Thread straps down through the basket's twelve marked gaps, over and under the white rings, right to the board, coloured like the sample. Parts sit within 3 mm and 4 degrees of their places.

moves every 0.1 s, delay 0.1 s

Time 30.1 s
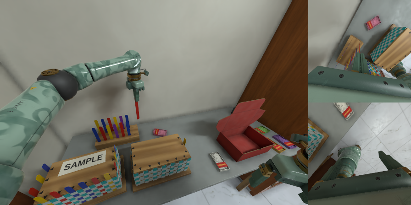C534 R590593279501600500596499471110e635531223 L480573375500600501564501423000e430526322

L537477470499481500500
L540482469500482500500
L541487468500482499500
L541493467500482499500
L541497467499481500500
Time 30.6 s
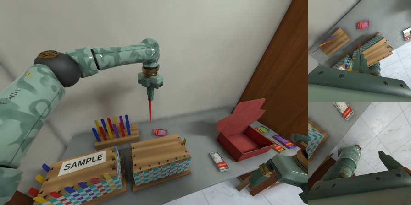C534 R590593279501600500596499471110e635531223 L501565358500600501586500449000e439515320

L542499467499481500500
L542499467500482499500
L541499467500482499500
L541499467500482499500
L542499467500482499500
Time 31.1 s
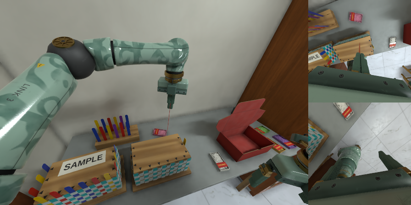C534 R590593279501600500596499471110e635531222 L524565341500600500598500481000e455508317

L541500467500481500500
L538503470500481500500e532498489
L533508474500482499500e528503492
L523520481500482499500e520507496
L512529489500483500500
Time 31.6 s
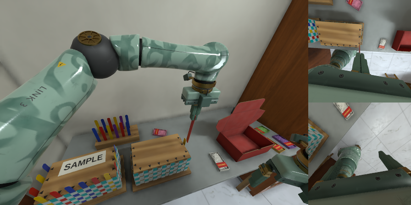C534 R590593279501600500596499471110e635531223 L542569326500600500599500516000e471508312

L504527496500490499500
L500518499500497499500
L499509500
L500505500500500500500
L500503499
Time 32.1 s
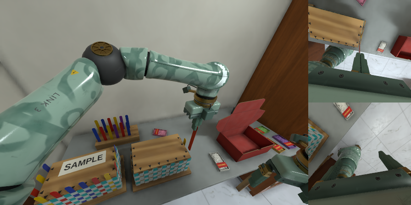C534 R590593279501600500596499471110e635532223 L543579325500600500597500525000e473512313

hold
L499499500
hold
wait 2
L500501500
L499503502
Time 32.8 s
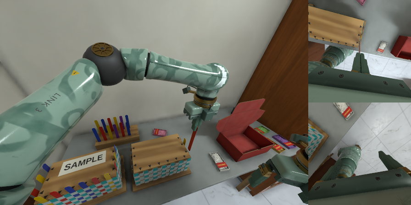C534 R590593279501600500596499471110e635532223 L543579325500600500597500525000e473512313

L499504502
L499505501
L499505500
L499505499
L499505499
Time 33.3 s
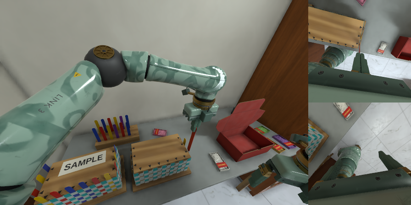C534 R590593279501600500596499471110e635532223 L543581326500600500597500525000e473513313

L499505499
L499505500
L500504500
L500502500
hold
